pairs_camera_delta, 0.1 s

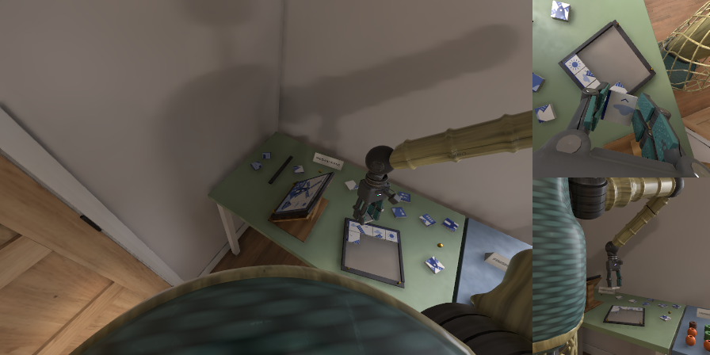R 360 134 791, 8 81 59, -95 24 -20, 49. Camera 882, 0 -64 -77

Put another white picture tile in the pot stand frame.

position x=+53 y=+39 z=+13 rotation rx=+0.0 ry=+9.3 rz=+10.5 grip=-6
